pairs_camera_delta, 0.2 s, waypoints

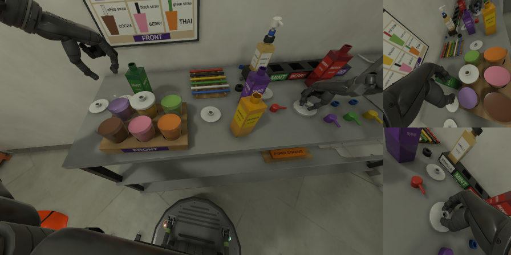R 476 -93 524, 3 55 83, -34 -77 53, 16, tips 15 30 124, 24 61 126, 6 62 125, -10 40 62, -21 39 56. L -252 -162 368, 3 55 83, -76 55 -34, 37, tips 15 -20 124, 24 -73 125, 7 -73 125, -10 -40 66, -22 -39 59. Base. Head 10 45. Camera 427, -3 -55 -83

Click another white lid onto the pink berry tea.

R: position x=-9 y=-15 z=-27 rotation rx=+0.0 ry=-0.4 rz=-0.1 grip=-15 thumb thumb_x=+2 thumb_y=+17 thumb_z=-5 index index_x=-2 index_y=-9 index_z=-3 middle middle_x=+0 middle_y=-8 middle_z=-3 ring ring_x=+0 ring_y=+0 ring_z=-3 little little_x=+0 little_y=+0 little_z=-1 | L: position x=+0 y=+0 z=+0 grip=+1 thumb thumb_x=+0 thumb_y=+0 thumb_z=+0 index index_x=+0 index_y=-1 index_z=+0 middle middle_x=+0 middle_y=-1 middle_z=+0 ring ring_x=+0 ring_y=+0 ring_z=+0 little little_x=+0 little_y=+0 little_z=+0 | base forward=+0 left=+0 turn_left=+0.0 | head pan=-0.1 tilt=+0.0
